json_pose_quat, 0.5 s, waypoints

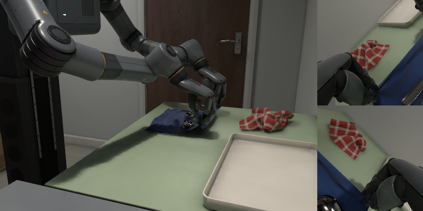R 533 27 54, 9 -1 -100, 98 18 9, 0, tips 16 38 124, 24 50 125, 6 50 124, -14 43 56. L 528 248 53, 8 -1 -100, -97 24 -8, 0, tips 16 -34 125, 24 -49 124, 6 -47 125, -14 -42 56. Base. Camera 730 -837 333, -35 90 -26, 93 37 0
{"right": {"position": [0.533, 0.027, 0.054], "rotation": [0.037, 0.640, 0.767, 0.027], "gripper": 0.000, "thumb": [0.016, 0.038, 0.124], "index": [0.024, 0.050, 0.125], "middle": [0.006, 0.050, 0.124], "ring": [-0.014, 0.043, 0.056]}, "left": {"position": [0.528, 0.248, 0.053], "rotation": [0.029, -0.614, 0.788, -0.030], "gripper": 0.000, "thumb": [0.016, -0.034, 0.125], "index": [0.024, -0.049, 0.124], "middle": [0.006, -0.047, 0.125], "ring": [-0.014, -0.042, 0.056]}, "base": [0.000, 0.000, 0.000]}

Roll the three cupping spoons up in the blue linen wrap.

{"right": {"position": [0.534, 0.025, 0.054], "rotation": [0.038, 0.640, 0.767, 0.026], "thumb": [0.022, 0.077, 0.103], "index": [0.022, 0.029, 0.115], "middle": [0.006, 0.033, 0.113], "ring": [-0.013, 0.042, 0.056]}, "left": {"position": [0.528, 0.249, 0.053], "rotation": [0.030, -0.614, 0.788, -0.028], "thumb": [0.022, -0.076, 0.103], "index": [0.022, -0.028, 0.114], "middle": [0.006, -0.029, 0.113], "ring": [-0.013, -0.042, 0.056]}, "base": [0.001, 0.000, -0.001]}
